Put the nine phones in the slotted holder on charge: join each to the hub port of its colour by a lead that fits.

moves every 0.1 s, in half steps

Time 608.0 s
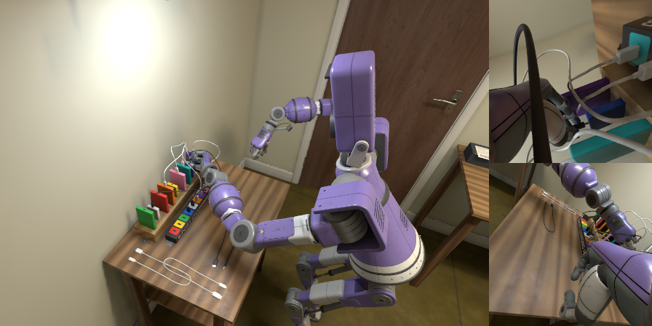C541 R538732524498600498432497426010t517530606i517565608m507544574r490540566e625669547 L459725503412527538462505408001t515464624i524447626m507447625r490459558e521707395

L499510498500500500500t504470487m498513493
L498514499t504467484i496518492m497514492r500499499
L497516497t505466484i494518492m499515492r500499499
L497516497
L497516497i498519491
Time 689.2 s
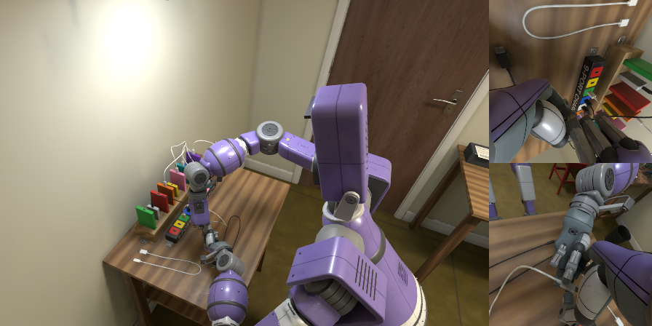C541 R481731426494594532518533407014t518527606i518568608m506543568r490541561e537660468 L484731424470475592521404481001t514464624i524448626m506448625r490458556e510711304

Ri499501500m500500506r500499506
Ri500498500m500501504
Rm500501503r500500503
R498496499i500499500
R492486494
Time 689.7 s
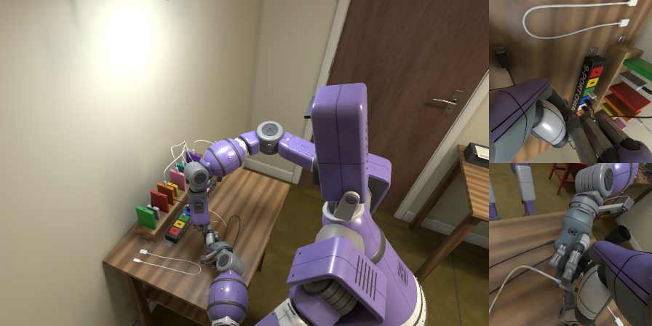C541 R481731426494594532518533407014t518527606i517567608m506544574r490540566e537660468 L484731424470475592521404481001t514464624i524448626m506448625r490458556e510711304

R488474495
R487464504
R485460514
R485458521
R490468517
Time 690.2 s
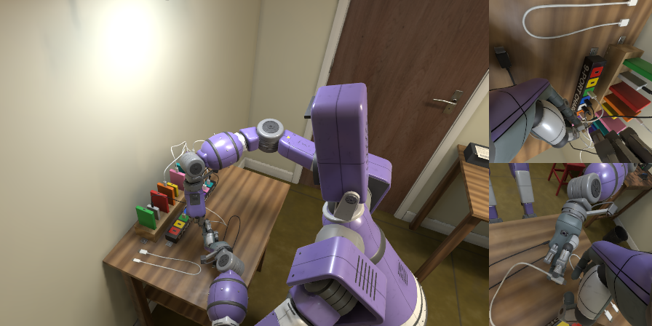C541 R477722428494595532518533407013t518527606i517567608m506544574r490540566e536657467 L484731424471475592521404481001t514464624i524448626m506448625r490458556e510711304

R496486509
hold
hold
R500500500
R506502507498504501500e507492509
R516504520496512501500
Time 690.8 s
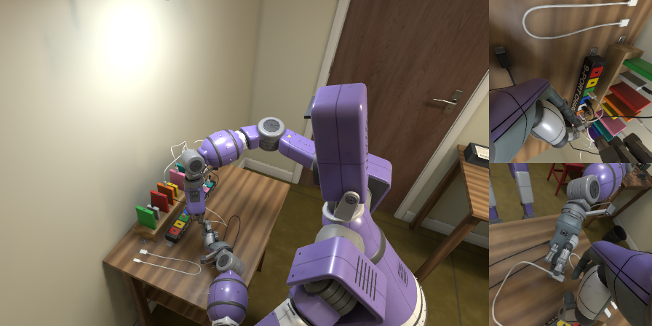C541 R478721429494595532517532407013t518527606i517567608m506544574r490540566e537656467 L484731424471475592521404481001t514464624i524448626m506448625r490458556e510711304

R532508541492522502500 L498498499503498495500
R548512559487532504500 L494492500507496488500
R560516574483538505500 L489486499514492475500
R569518582483544505500e607510586 L483480499519488464500
R572520588483546505500e620508579 L479474498522484454500
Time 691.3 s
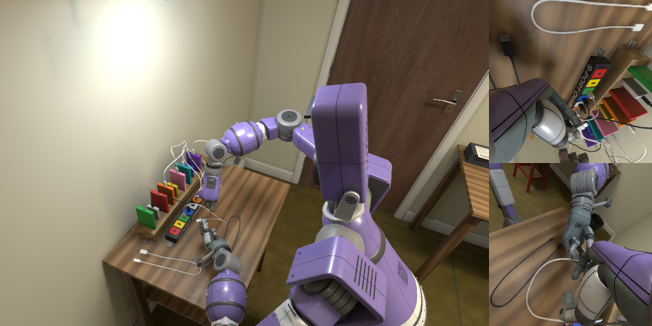C541 R492725446499598521485521403013t518527606i517567608m506544574r490540566e555657486 L481728424459473587504404472001t514464624i524448626m506448625r490458556e510711303

R572518586481548505500e622512565 L475470499526482451500
R574520587481548505500 L475470499527480449500
R572520586481546505500 L475468499527482449500
R569520584483544505500 L475468499527482449500
R566518579482544503500 L473466499527482449500
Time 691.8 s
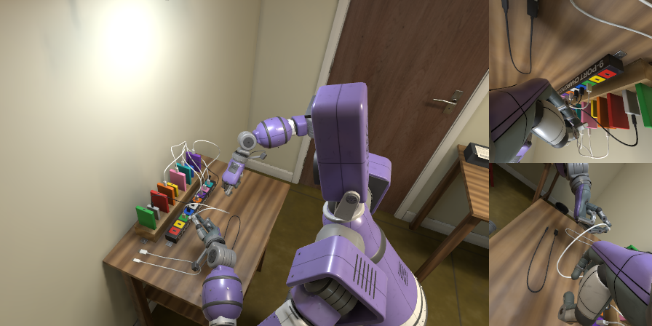C541 R510730467499600505447504416013t518527606i517567608m506544574r490540566e587662499 L473720423434478572469420448001t514464624i524448626m506448625r490458556e511712304

R556514565485536504500 L475468499527480449500
R544512552488528503500 L472466497527480449500
R528508532494516502500 L472466497527482449500
R513504515498508501500 L470466498527482449500
L468468498527482449500e504516522
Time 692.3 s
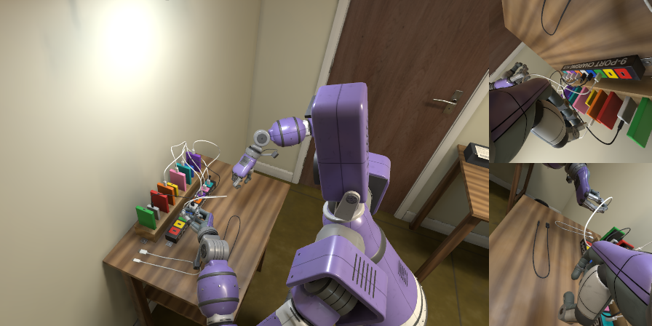C541 R518732476497600498432496427013t518527606i517567608m506544574r490540566e603664499 L466712422417497556451455426001t514464624i524448626m506448625r490458556e512714307

Re498494501 L463468502529482448500
L448474508527480449500
L430480516527480449500
L411490523526482451500
L394496530526484453500
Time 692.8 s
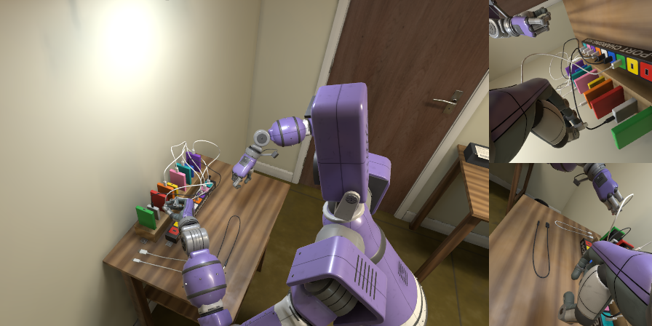C541 R518732476497600498432497426013t518527606i517567608m506544574r490540566e603663500 L448708425414524545453497412001t514464624i524448626m506448625r490458556e509715317

L395504532522486461500
L411514529515490471500e470476554
L432524523508494483500
L449528518504496493500
L468522511
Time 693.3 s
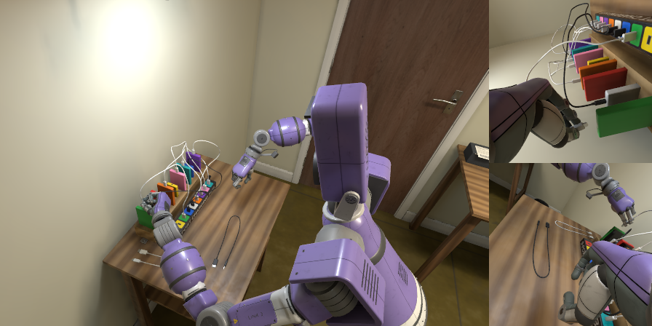C541 R518732476497600498432497426013t518527606i517567608m506544574r490540566e603663500 L430713430416535542461515409001t514464624i524448626m506448625r490458556e501709329

L487512504
hold
hold
L500500500
hold
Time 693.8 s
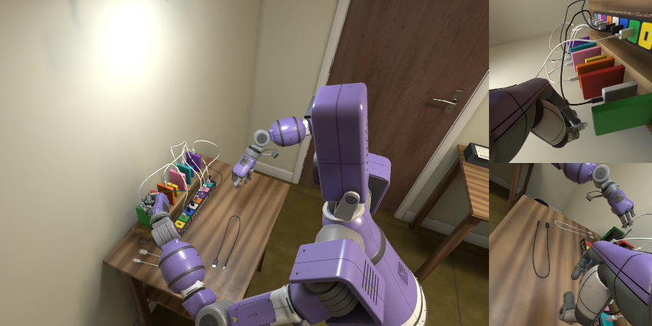C541 R518732476497600498432497426013t518527606i517567608m506544574r490540566e603663500 L428714431416535542461515409001t514464624i524448626m506448625r490458556e501709330

hold
hold
L501504502499498498500
L501510504499496498500
L501514504
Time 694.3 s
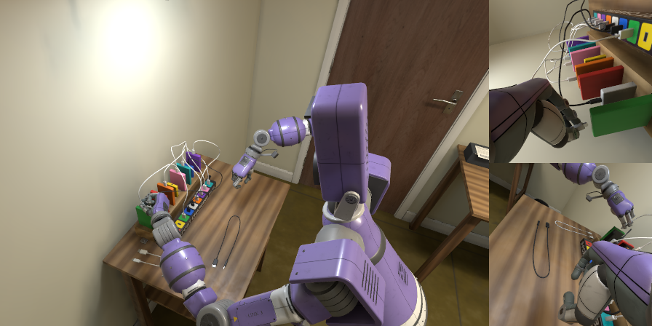C541 R518732476497600498432497426013t518527606i517567608m506544574r490540566e603663500 L429715431416536540462515409001t514464624i524448626m506448625r490458556e501709331

L499510502500498500500
L498506501
L498504501501500502500
L498504501504500507500
L500506500506500515500
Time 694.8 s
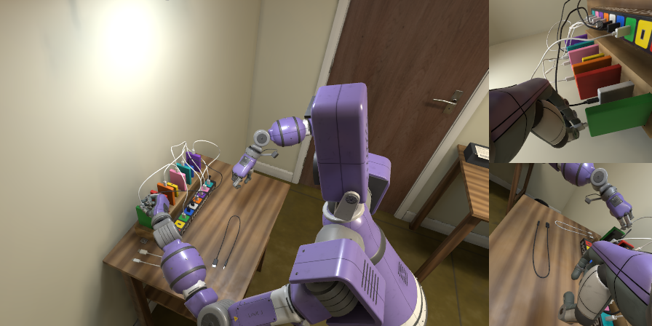C541 R518732476497600498432497426013t518527606i517567608m506544574r490540566e603663500 L428716432415532541462515409001t514464624i524449626m506447625r490458556e502710331

L505508496509500524500
L509510495511500526500
L505510496507500519500
hold
L500504500
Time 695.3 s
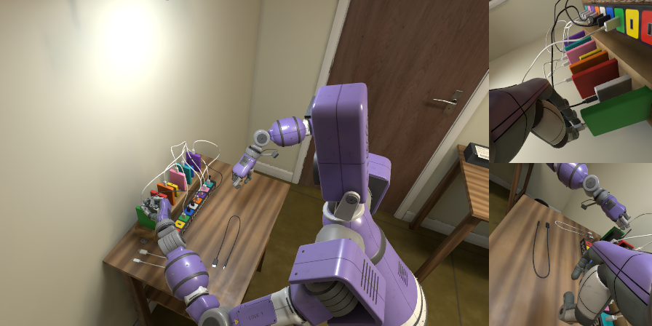C541 R518732476497600498432497426013t518527606i517567608m506544574r490540566e603663500 L429717431411517542460515409001t513464624i524449626m506447625r490458556e503711328

hold
hold
hold
hold
hold
L499502498503500497500t505472488i496516493m499514492r500499500
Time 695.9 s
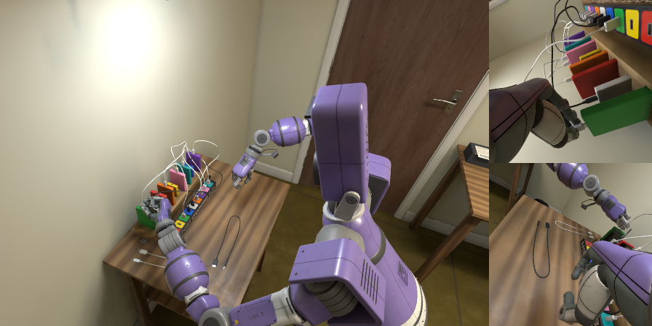C541 R518732476497600498432497426013t518527606i517567608m506544574r490540566e603663500 L429717431411517542460515410001t513464624i523449626m506447625r490458556e503711328

L501504496507500496500t506465483i495519491m498517490
L499504498509500495500t507464482i496521490m500517490
L499506498509502495500
L498512499509502493500i495522490m499518490
L496514495509500493500m499518489
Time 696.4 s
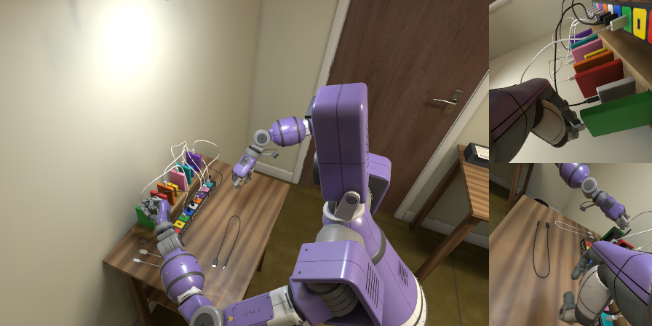C541 R518732476497600498432497426013t518527606i517567608m506544574r490540566e603663500 L429717431412516544460524411000t513463624i524450626m506447626r490457556e498703324

L499512498507500494500t507463481
L499512498m499519489
hold
hold
hold
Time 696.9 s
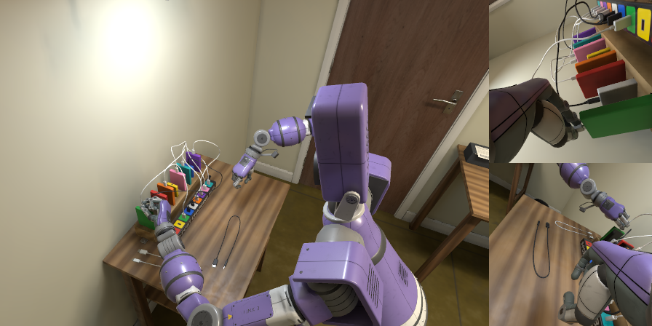C541 R518732476497600498432497426013t518527606i517567608m506544574r490540566e603663500 L429718431412516544461527412000t512463624i524451625m505447626r490457556e496701324

hold
hold
L497514497501500496500
L496518493502500493500t509457475i492523488m499522486
L495522491502500493500t510456474i492523487m499523485
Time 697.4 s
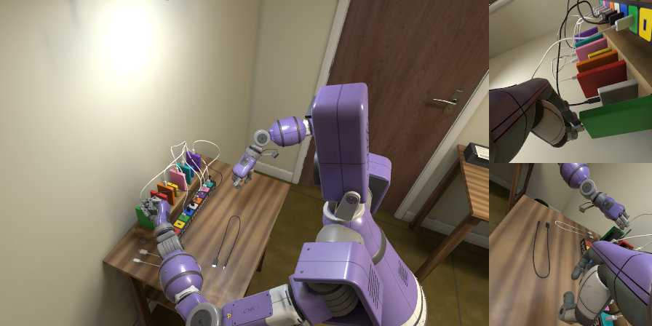C541 R518732476497600498432497426013t518527606i517567608m506544574r490540566e603663500 L429718430412517545461530413000t511463624i524451625m506447626r490457556e496700324

L496526493502500493500
L496526493i492524487m498524485
Lt510456474
L496520493
hold
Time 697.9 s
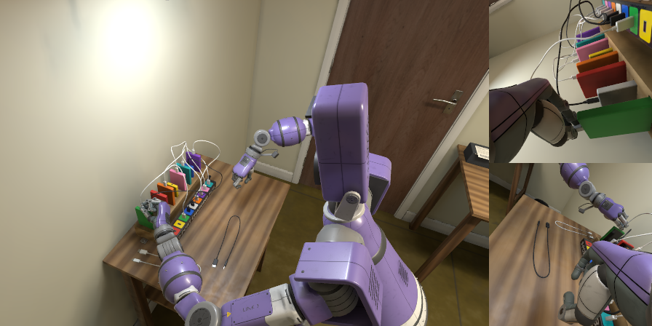C541 R518732476497600498432497426013t518527606i517567608m506544574r490540566e603663500 L429719430413517546461532414000t511462624i524450626m506446626r490457556e495699324

hold
L496520495
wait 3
L496522495
hold
Lt510457475
L496514495t508466483i495515493m498517489r500501502
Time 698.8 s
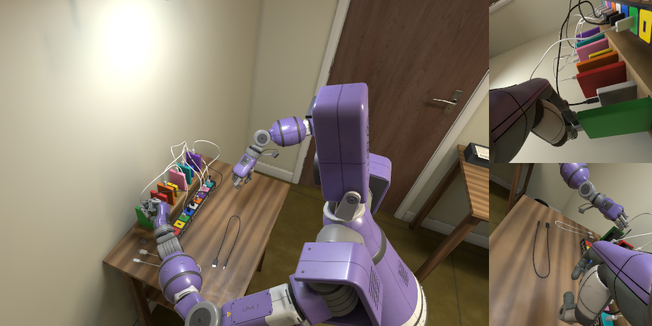C541 R518732476497600498432497426013t518527606i517567608m506544574r490540566e603663500 L429719430413517546461532414000t511462624i524450626m506446626r490457556e495699324

L496506495t505488496i499501498m499503496r500501505
L496502495t503504500i499491499m500493499r500504507
L497498497498500499500t503506501i497489500m500493500r500502507
L499496498t503508501i499489500m500494500r500501505
L502496499t501505501i499494500
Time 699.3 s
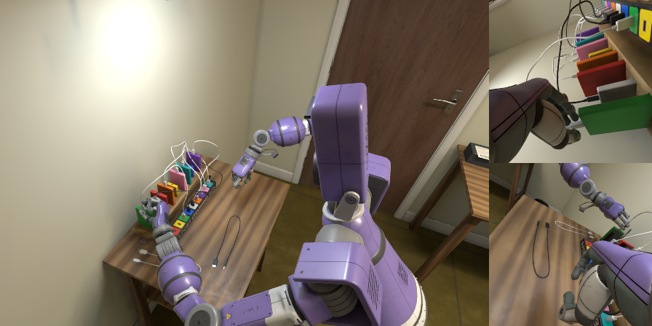C541 R517732476497600498432497426013t518527606i517567608m506544574r490540566e603663500 L428718429413518545462531413016t515468624i524437625m507438625r490460565e495699323

L513498494t500501500i500499500m500499500
L521496488m500501500r500500501
L524488483
L526476482e551566490
L528462473e570584499
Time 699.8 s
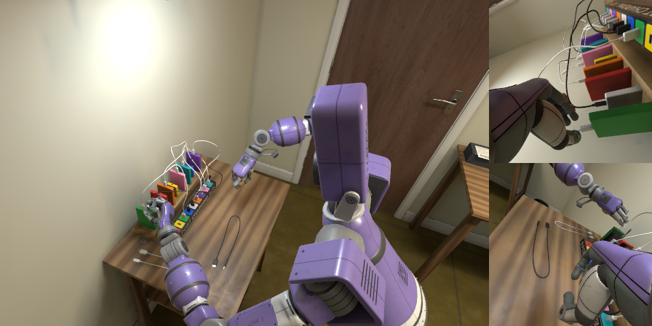C541 R518732476497600498432497426013t518527606i517567608m506544574r490540566e603663500 L434715426413519546461531413015t515468624i524438625m506438625r490460566e502708319

L525454458e569574495
L537448448e562556483
L560448446e561546473
L579458442e569544464
L591474441e577540456
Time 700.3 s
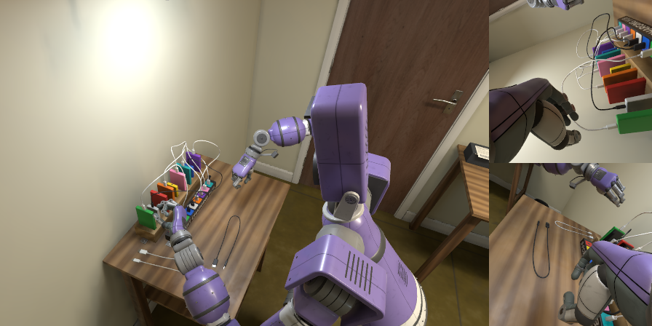C541 R517732476497600498432497426013t518527606i517567608m506544574r490540566e603663500 L448703412413519545462531413015t515468624i524438625m506438625r490460566e519723315

L594490442e578530451
L589504448e579522447
L577510456e571514451
L559510467
L540506478
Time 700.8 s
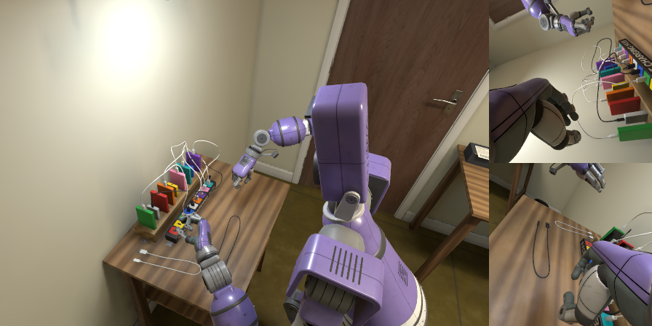C541 R518732476497600498432497426013t518527606i517567608m506544574r490540566e603663500 L468704401413519545462531413015t515468624i524438625m506438625r490460566e537728303

L518504491
hold
hold
hold
R496502485500490500500 L500504485492502500500t500503500i500498500m500498500
R489504468500476500500 L499512467480504502500
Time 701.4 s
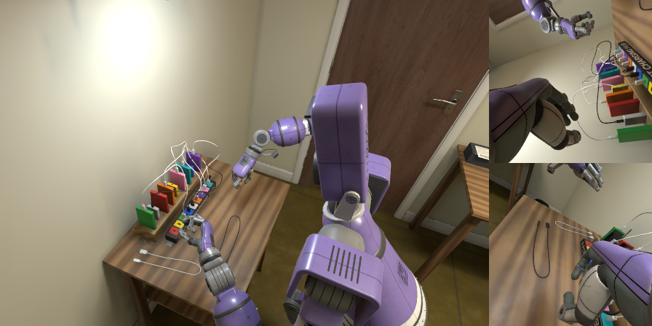C541 R517732476497600498434497425013t518527606i517567608m506544574r490540566e602663500 L469705400413519545461529413016t515469624i524438625m506438625r490460566e539728300

R483506447499460498500 L499518444468506503500t500502500
R477508434499450498500 L497524430457508504500
R475510424500442500500 L498528418449510504500e469408403
R475512418500440500500e409508486 L496530412445510505500
R474510416500438500500e405506479 L497532409445510505500
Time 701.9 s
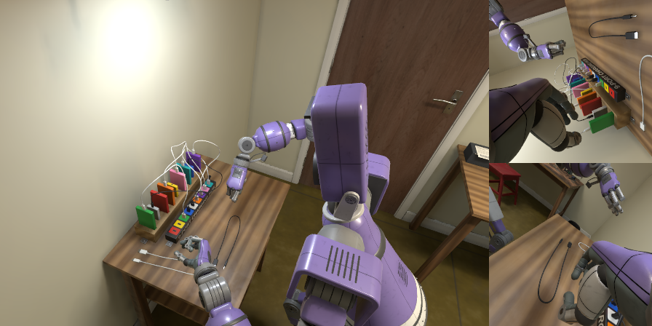C541 R512734459499600497472497404013t518527606i517567608m506544574r490540566e585666498 L469711381415533541455494411020t515471624i524436625m507436625r490460566e532708278

R474510416500438500500e401506472 L497530409445510505500
R472510416500436500500 L497530414447510504500
R474512416499438498500 L497528422451510503500
R472508416499438498500 L497520438459508503500
R475510420500438500500e404512438 L498516457471504502500
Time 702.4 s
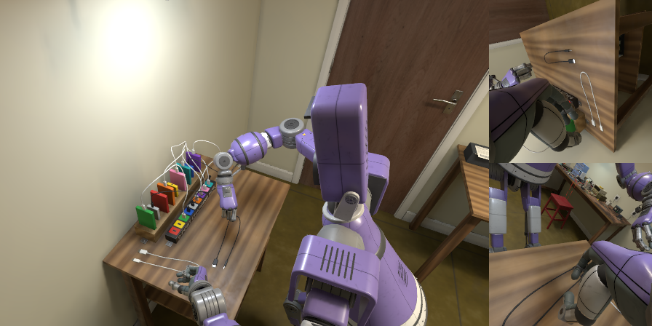C541 R506737437502600497527496404013t518527606i517567608m506544574r490540566e559669488 L468719361417546531448456426020t515471624i524436625m507436625r490460566e529681265

R475508420500438500500e410508430 L500508477485502500500
R476506422500438500500e411508421
R475506420500438500500e417508413 L499500498
R476508422500440500500e424508407
R475508420500438500500e429508395
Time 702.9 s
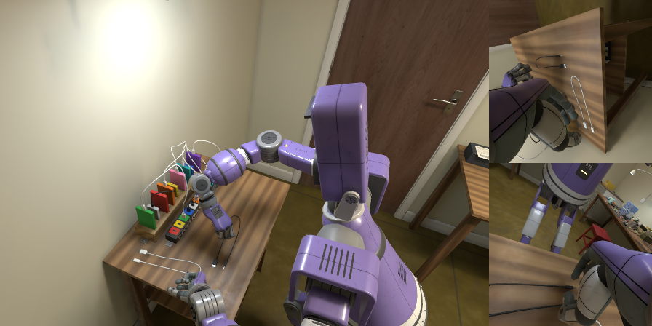C541 R499738417503600498574496433013t518527606i517567608m506544574r490540566e537671467 L468720358417548529448451430020t515471624i524436625m507436625r490460566e529677264

R476512422501440502500e438512391
R476530424501444502500e449522384
R478550429500452500500e463538382
R483558447500466500500e481548402
R490550465501480502500e494544433
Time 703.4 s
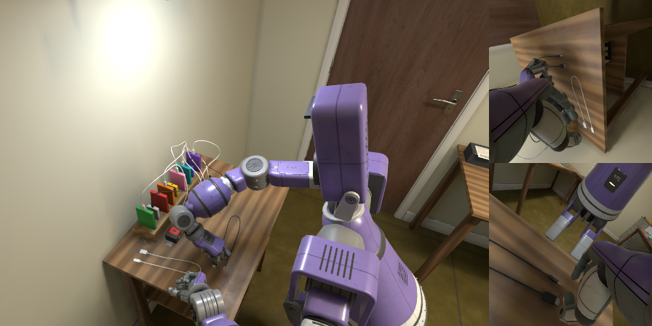C541 R494747399504600499596495472013t518527606i517567608m506544574r490540566e526679438 L468720357417548529448452430020t515471624i524436625m507436625r490460566e529677264

R496528485e500526469
R498512494
hold
hold
R500520508
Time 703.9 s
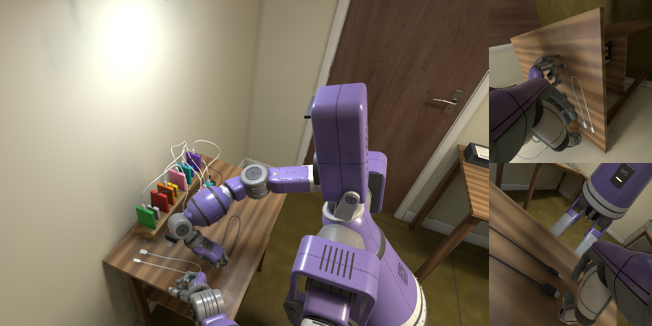C541 R493751397504600499597496475013t518527606i517567608m506544574r490540566e526682434 L468720358417548529448452430020t515471624i524436625m507436625r490460566e529677264

R502538514e509530495
R502546516
R499540513
R492530508
R487520506
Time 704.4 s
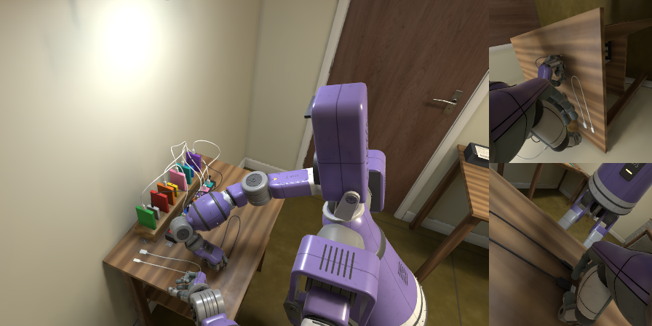C541 R493761400504600499597496475013t518527606i517567608m506544574r490540566e527688431 L468720358417548529448452430020t515471624i524436625m507436625r490460566e529677264

R487512504
R492510502
R496508501
hold
hold
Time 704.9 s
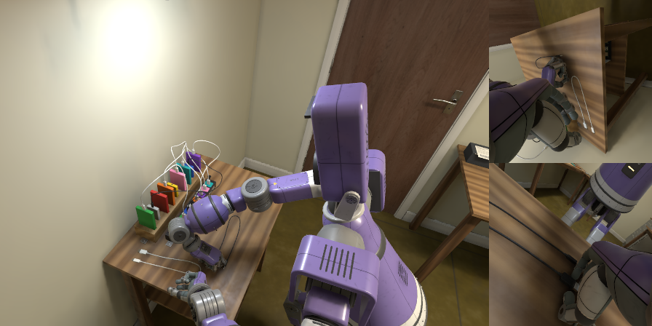C541 R491763401504600499597496475013t518527606i517567608m506544574r490540566e527689426 L468720358417548529448452430020t515471624i524436625m507436625r490460566e529677264

hold
R500502500t500504501i501495500
R500506500
R500508500i501495500
Rt500503500i500495500
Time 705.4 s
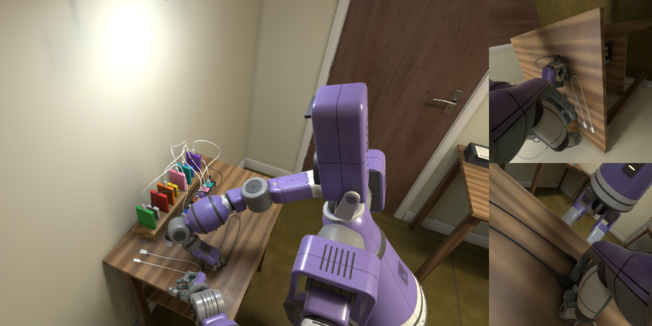C541 R491763401503600500597497475008t517530606i518562607m506544574r490540566e527689425 L468720358417548529448452430020t515471624i524436625m507436625r490460566e529677264

Ri500495500
R504508499t500502501
R502510499t500502499i500497499m500500499r500500499
Rt501507497i501494496m500500497r500500497
Rt501510495i502490494
